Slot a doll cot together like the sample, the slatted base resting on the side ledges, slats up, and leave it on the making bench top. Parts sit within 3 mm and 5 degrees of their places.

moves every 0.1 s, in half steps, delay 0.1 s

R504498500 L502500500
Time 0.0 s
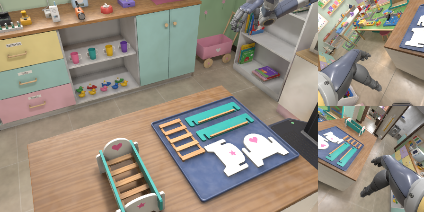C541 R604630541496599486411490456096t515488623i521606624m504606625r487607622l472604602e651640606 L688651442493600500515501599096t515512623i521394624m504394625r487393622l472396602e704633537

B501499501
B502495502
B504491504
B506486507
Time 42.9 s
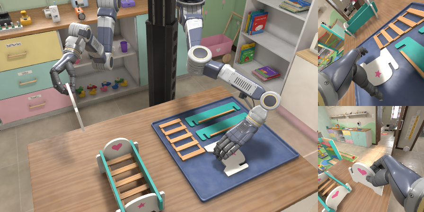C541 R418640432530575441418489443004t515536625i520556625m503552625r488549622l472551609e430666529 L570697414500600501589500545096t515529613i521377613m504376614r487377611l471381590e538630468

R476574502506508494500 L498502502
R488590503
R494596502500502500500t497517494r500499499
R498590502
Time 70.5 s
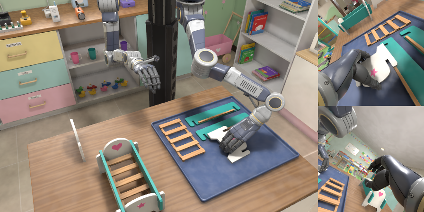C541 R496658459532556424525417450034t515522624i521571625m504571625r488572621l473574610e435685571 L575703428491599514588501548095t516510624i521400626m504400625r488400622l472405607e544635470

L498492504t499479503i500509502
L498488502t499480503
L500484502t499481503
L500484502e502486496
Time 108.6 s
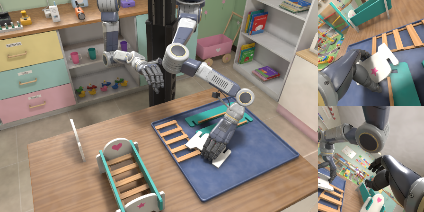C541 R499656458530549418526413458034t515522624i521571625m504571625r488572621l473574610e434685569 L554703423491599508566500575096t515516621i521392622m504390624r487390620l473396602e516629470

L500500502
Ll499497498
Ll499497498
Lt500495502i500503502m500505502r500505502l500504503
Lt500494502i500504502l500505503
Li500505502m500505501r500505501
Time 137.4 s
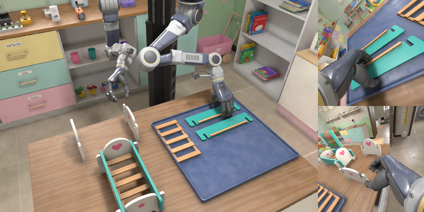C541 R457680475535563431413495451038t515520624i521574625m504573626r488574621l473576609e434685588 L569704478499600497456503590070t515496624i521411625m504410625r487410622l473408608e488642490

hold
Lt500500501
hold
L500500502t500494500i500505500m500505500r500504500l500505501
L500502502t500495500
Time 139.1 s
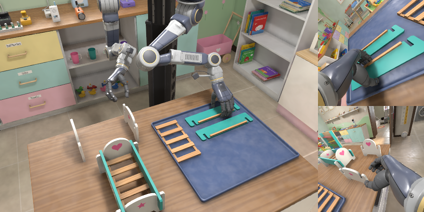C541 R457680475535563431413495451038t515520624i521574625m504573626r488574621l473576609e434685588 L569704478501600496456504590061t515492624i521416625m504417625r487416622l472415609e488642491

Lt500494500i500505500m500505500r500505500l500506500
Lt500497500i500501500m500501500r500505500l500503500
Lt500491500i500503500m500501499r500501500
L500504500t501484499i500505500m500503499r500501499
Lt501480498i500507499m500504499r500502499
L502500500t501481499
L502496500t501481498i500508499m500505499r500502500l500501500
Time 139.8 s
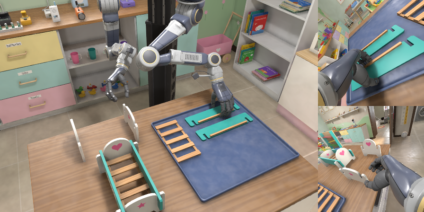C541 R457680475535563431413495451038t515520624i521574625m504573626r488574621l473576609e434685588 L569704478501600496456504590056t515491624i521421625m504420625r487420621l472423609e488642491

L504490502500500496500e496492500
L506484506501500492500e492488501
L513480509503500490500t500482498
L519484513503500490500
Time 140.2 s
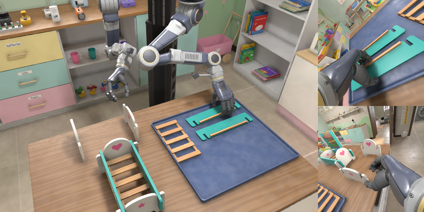C541 R457680475535563431413495451038t515520624i521574625m504573626r488574621l473576609e434685588 L570703478503600496456504590055t516490624i521420625m504420625r487420622l472423609e487641491

L525490514
L527498514
L521504511500500502500
L513508507498500504500
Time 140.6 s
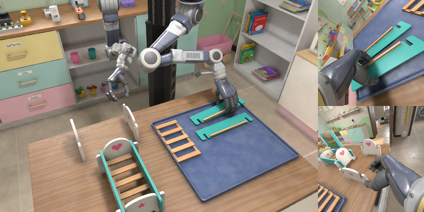C541 R457680475535563431413495451038t515520624i521574625m504573626r488574621l473576609e434685588 L575700481508600498457505590055t516490624i521420625m504420625r487420622l472424609e490644490

L504506506498500504500
L502504504498500502500
Lt499482498i500509499
hold
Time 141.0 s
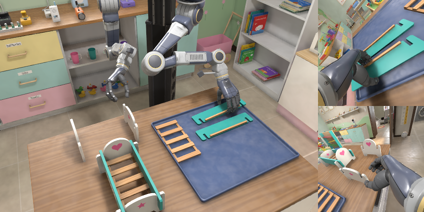C541 R457680475535563431413495451038t515520624i521574625m504573626r488574621l473576609e434685588 L577702481506600497457505590055t516490624i521420625m504420625r487420622l472424609e493647489

hold
L500500502500500502500t499489500i500506500m500503500r500502500
L500502502t500498500i500501500m500501500r500501500
L500504504500498502500t500501500i500499500m500499500r500499500l500499500
L500506504500498504500t500502500i500497500m500497500r500497500l500497500
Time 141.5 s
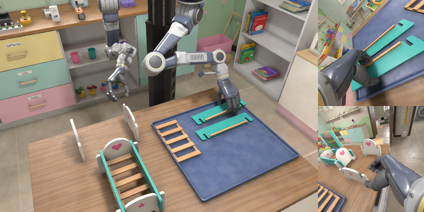C541 R457680475535563431413495451038t515520624i521574625m504573626r488574621l473576609e434685588 L577702481505600497456504590056t516491624i521420625m504420625r487420622l472424609e494647489

L500508504500496506500t500503500i500496500m500496500r500496500l500495500
L500508504500496506500t500504500i500495500m500495500r500494500l500494500
Lt500502500l499488499
Lt499500500l500491500
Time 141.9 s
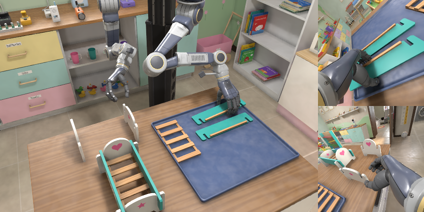C541 R457680475535563431413495451038t515520624i521574625m504573626r488574621l473576609e434685588 L577704482501600498454502589064t516494624i521415625m504415625r487415622l472418609e495647488

Lt500499500l501496500
hold
Lt500495500i500505500m500504500r500504500l500506501
Lt500494500m500505500r500505500l500506500
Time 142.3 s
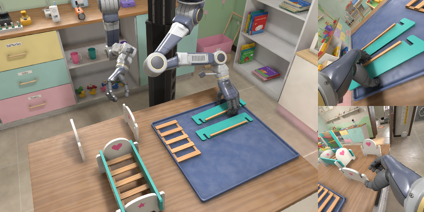C541 R457680475535563431413495451038t515520624i521574625m504573626r488574621l473576609e434685588 L577704482501600498454502589066t515494624i521413625m504413625r487413622l473411609e495647488

Li500505500m500505500r500505500
Lt499500500i500505500m500505500r500505500l500504500
Lt500498500i500501500m500501500r500506500l500504500
Lt500493500i500502500
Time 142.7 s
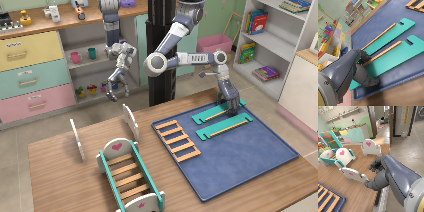C541 R457680475535563431413495451038t515520624i521574625m504573626r488574621l473576609e434685588 L577704482501600498454502589058t515491624i521418625m504418625r487418622l473417609e495647488

Lt501487500i500503500r501501500
Lt500486499i500505499m500502499
Lt500486499i500506500m500503500
R500496502
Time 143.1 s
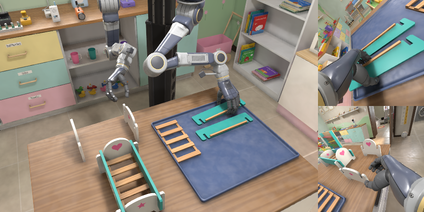C541 R457680475535563431413495451038t515520624i521574625m504573626r488574621l473576609e434685588 L577704482501600498454502589056t516489625i521419625m504418625r488419622l473420609e495647488

R500488502 Lt500488499i500507500
R500478502 Lm500503499
R502466502498498502500
R506456500496496502500
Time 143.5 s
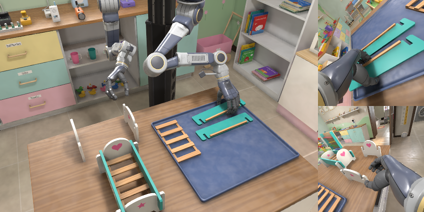C541 R457677475535563431413495451038t515520624i521574625m504573626r488574621l473576609e434685587 L577704482501600498454502589056t516489625i521419626m504419625r488419622l473420609e495647488

R516454497494490506500
R524458494491486509500
R531470492487480513500
R535482489485476515500
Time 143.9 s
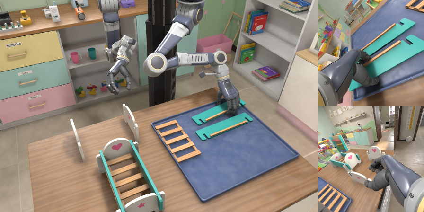C541 R461668474538561431418488444038t515520624i521574625m504573626r488574621l473576609e435685582 L577704482501600498454502589056t516489625i521419626m504419625r488419622l473420609e495647488

R539492487485474517500
R539494487483472517500
R541494489483472517500
R537494489483474515500 Le500492494
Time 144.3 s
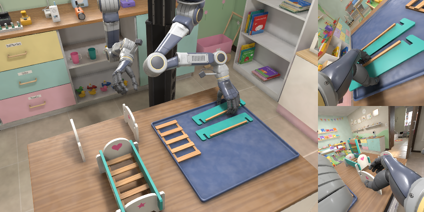C541 R470666470544559432434470431038t515520624i521574625m504573626r488574621l473576609e435685583 L577704482501600498454502589056t516489625i521419626m504419625r488419622l473420609e495647488

R524494494489484509500 Le505482484
R506498500 Le510468471
Le514464469
R512498497494492504500 L500498502
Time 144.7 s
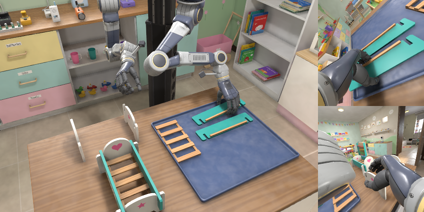C541 R474665469547558433442462428038t515520624i521574625m504573626r488574621l473576609e435685584 L577704482501600498454502589056t516489625i521419626m504419625r488419622l473420609e497643485

R529496492489480513500 L500496502
R539494487485474517500 L500492502e494504504
R541492487483472517500 L500488502t499488499r499502499l501501500
R541492487483472515500 L498482500
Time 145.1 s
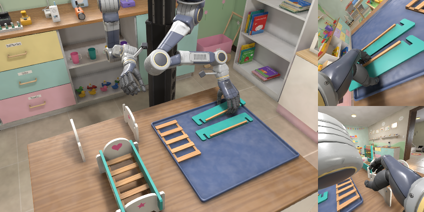C541 R480664467550557435455453424038t515520624i521574625m504573626r488574621l473576609e435685583 L577703482501600498454502589056t516489625i521419626m504419625r488419622l473420609e498641483

R539492487483472515500 L492476497502498504500
R539494487483474517500 L483468487505498508500
R541492487481474517500 L476464480507496512500
R541492489483472517500 L468460472509494517500
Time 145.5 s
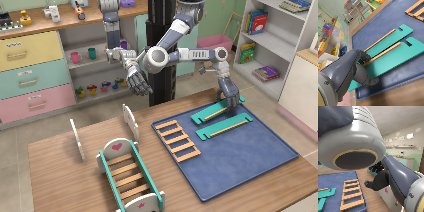C541 R490663463557556440481438424038t515520624i521574625m504573626r488574621l473576609e436685579 L574698480497600501453498588056t516489625i521419626m504419625r487419621l474420609e496638482

R539492487483472517500 L461458467510492521500e479426487
R541492487483472517500 L455456461512492523500
R541492489483472517500 L451456459514492523500
R541492489483472517500 L451456457514492525500
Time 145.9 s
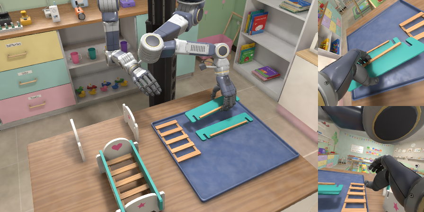C541 R499661460562557445505428431038t515520624i521574625m504573626r488574621l473576609e436685571 L565689472481598508449483584056t516489625i521419626m504419625r487419621l474420609e492623480

R541492487481472517500 L451456457514490527500
R541492487481472517500 L449454458514490525500t498488499m501503500l499501500e492432507
R541492487483472517500 L449454458514492525500
R541492489483472517500e477478431 L451456459514492525500
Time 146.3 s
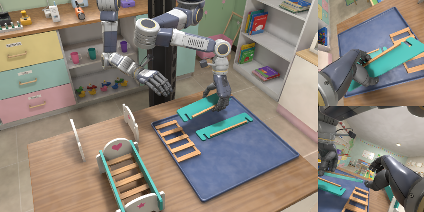C541 R509660457565558451528422444038t515520624i521574625m504573626r488574621l473576609e433682559 L553679462462591517448464578056t515489625i521419626m504419625r487419621l473420609e488608482

R541492489483474517500e481474431 L453460461514492525500
R541490487483474517500 L457464465512492521500
R541490489483472515500 L466468470509492517500
R537492491485476513500 L472476480507494514500
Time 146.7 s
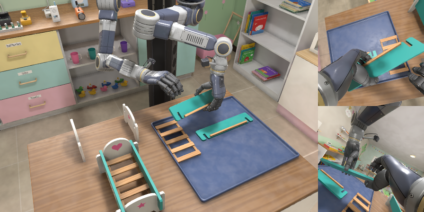C541 R518659453566561457549421462038t515520624i521574625m504573626r488574621l473576609e429677545 L543671454446581522451448570056t515489624i521419626m504419625r487419621l473420609e488599483

R531492492487480513500 L481484487505498510500
R522492494491486509500 L490490495502500506500
R514494499494490504500
R506496502
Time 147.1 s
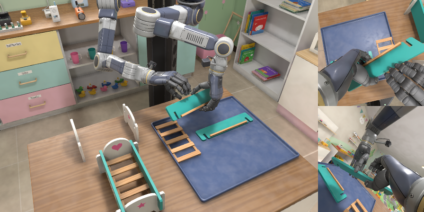C541 R524658451567563461559423476038t515520624i521574625m504573626r488574621l473576609e431671535 L539668451441577524453443567056t515489624i521419626m504419625r487419621l473420609e489597483

L500498502498500500500
R498498502500500500500
hold
hold
R502502502500502498500
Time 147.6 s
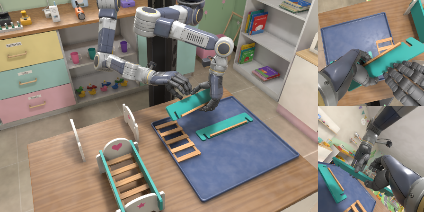C541 R525658451567564462560423477038t515520624i521574625m504573626r488574621l473576609e431670533 L539668451441577524453443568056t515489624i521419626m504419625r487419621l473420609e489597482

R506510500502502496500
R514520493504504494500
R519526489504504494500
R521524490504502496500 Lt500488499m500503500r501501501l500502500
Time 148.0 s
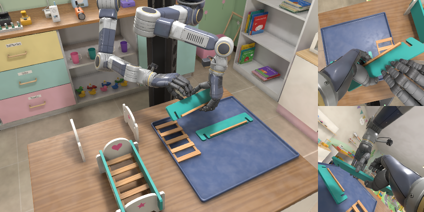C541 R526660450568562461557422475038t515520624i521574625m504573626r488574621l473576609e433670534 L539668451441577524453443568056t515489624i521419626m504419625r487419621l473420609e489597482

R516516493
R508506497
hold
R498498502
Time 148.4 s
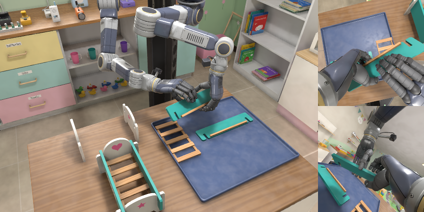C541 R530664448569562462556421473038t515520624i521574625m504573626r488574621l473576609e436670534 L540668451441577524453443568056t515489625i521419626m504419626r488419622l473420609e489597482

hold
Rt500502500i500499500m500497499r500499500l500497500
Rt500505500i500496500m500494499r500496500l500494500
Rt500505500m500495500
Rt500505500i500496500m500496500r499496500l500495500
Rt500504500i500496500m500496500r499496500l500495500
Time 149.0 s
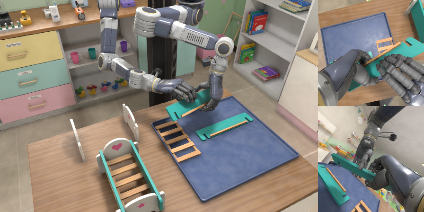C541 R530664448569562462556421473031t515524624i521571625m504568625r488571621l473571609e436670534 L539668451441577524453443568056t516489625i521419626m504419626r488419622l473420609e489597482

Rt500504500i500496500m500495500r500496500l500495500
Rt500504500i500496500m500495500r500495500l500495500
Rt500504500i500496500m500495500r500495500l500495500
Rt500504500i500496500m500495500r500495500l500496500
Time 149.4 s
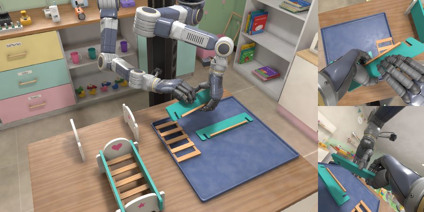C541 R530664448569562462556421473021t515529624i521566625m504563625r487566621l472565609e436670534 L539668451441577524453443568056t516489625i521419626m504419626r488419622l473420609e489597482

Rt500504500i500495500m500495500r500495500l500496500
Rt500504500i500495500m500495500r500495500l500496500
Rt500504500i500495500m500495500r500495500l500496500
Rt500504500i500495500m500495500r500495500l500496500
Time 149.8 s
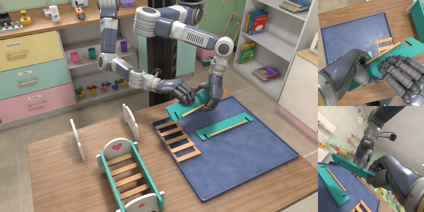C541 R530664448569562462556421473010t515534624i521560625m504557625r487560621l472560609e436670534 L539668451441577524453443568056t516489625i521419626m504419626r488419622l473420609e489597482

Rt500501500i500495500m499500500r500495500l500495500
Rt500500499i500495500m500501499r500495500
Rt500506498i500498499m500497499r500495500l500496500
Rt501514496i499495497m500495498
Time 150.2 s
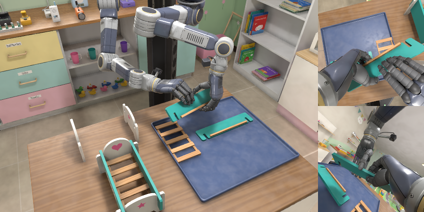C541 R530664448569562462556421473007t515534625i521556626m504556626r487554622l472554609e436670533 L539668451441577524453443568056t516489625i521419626m504419626r488419622l473420609e489597482

Rt502520494i499493496m500494498r501498499
Ri499492497r501497499
hold
Rt501517494
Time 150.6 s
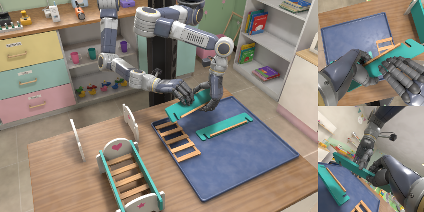C541 R530664448569562462556421473004t515536624i521556625m504554625r488552622l472552609e436670534 L540668451441577524453443568056t516489625i521419626m504419626r488419622l473420609e489597482

hold
R498496504
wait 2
R500496502 Lt500489499i500506499m499502499l500502500
Lt500495500i500503500m500501500l500501500
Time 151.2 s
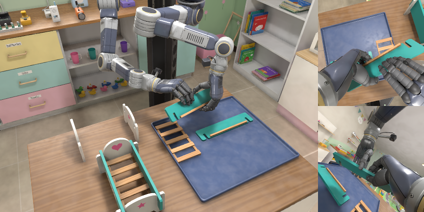C541 R530664448569562462556421473004t515536624i520556625m504554625r488552622l472552609e436670534 L539668451441577524453443568056t516489624i521419626m504419626r488419622l473420609e489597482

L500496502t500501500i500499500m500499500r500499500l500499500
Lt500502500i500498500m501498500r500498500l500498500
L502492502t500503500i500497500m500497500r500496500l500496500
R496498502 L508488499t500504500i500496500m500496500r500495500l500496500
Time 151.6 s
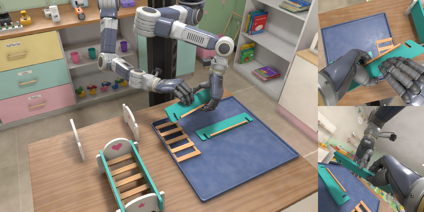C541 R530664448569562462556421473004t516536624i520556625m504554625r488551622l472552609e436670533 L540667451441577524453443568059t516492624i521417625m504417625r488418622l473419609e489597482

R488496503502502500500 L518482499498500498500t500505500i500494500m500493500r500493500l500492500
R476492504504504502500 L528480498498502496500t499503500m500495500
R458488505510504505500 L538488499495504490500l500497500e515498489
R438484506515504509500 L546502503491506483500e515508489
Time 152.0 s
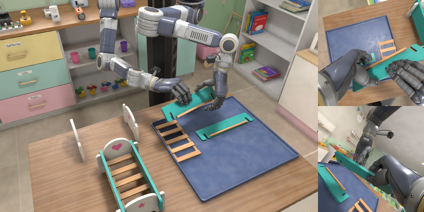C541 R527663448567563462556423470004t516536624i520556625m504554625r488551622l472552609e434670534 L545664450443579523453445569070t515496625i521411626m504411625r488411622l473411609e491596481

R418478506519506511500 L551524510486508477500l500499500e505522492
R406474507523508510500 L553542516484510473500l500499500
R400474505525510512500e448488498 L554552520484512469500l500499500
R398474505527510514500t499517494m501495498r500497499e447480494 L554554520484512467500l500499500
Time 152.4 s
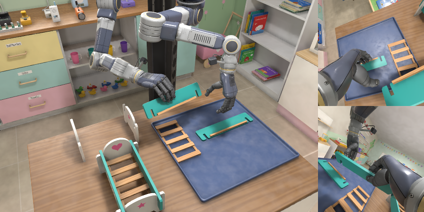C541 R508659449560574469560433456004t516536624i520557625m504554625r488551622l472552609e425670535 L557671452459589518450461577070t515496625i521411625m504411625r488410622l473410609e493600478

R398474505527510514500 L554556520484512467500
R398474505525510512500 L554556520482512469500
R398474505525508512500 L552558520482512471500
R398474505527508514500 L547556519484510471500
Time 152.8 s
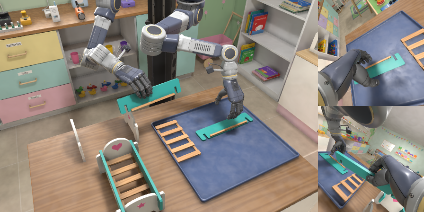C541 R486655450551584480561449440004t516536624i520557625m504554625r487550622l472552609e414666534 L570684455483598509451484586070t515496625i521411625m504411625r488410622l473410609e494613477

R398474505527510514500 L539550515488508477500e505566508
R398474503525510512500 L529540512491506483500e507550508
R398474503525508512500 L519528509493504488500e504532506
R400478505525508514500 L508518505496502494500
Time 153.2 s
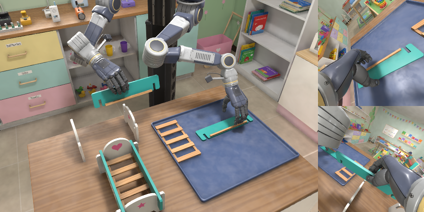C541 R463650451541591494560468427004t516536624i520557625m504554625r487550622l472552609e405659531 L578694457498600501454498589070t515496625i521411625m504411625r488410622l473410609e496627478

R404486505525508514500
R410496505523508512500e464458495
R422516504521508511500e470472502
R434534503517506509500
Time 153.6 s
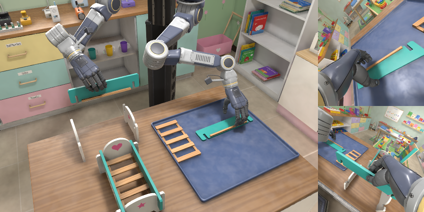C541 R442648453533594508557487419004t516536624i520557625m504554625r487550622l472552609e396649529 L579696457500600500455500589070t515496625i521411625m504411625r488410622l473410609e496630479

R454542503510504505500
R472542502506502504500 L500500502
R484532503504502504500
R494518502
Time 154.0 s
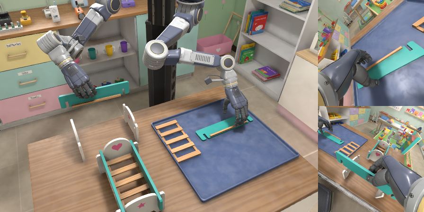C541 R433658453530594515555496417004t516536624i520557626m504554625r487550622l472552609e394649532 L579696458500600500455500589070t515496625i521411625m504411625r488410622l473410609e496630479

R498508502
R500502502t498516494m500494497
hold
hold
hold
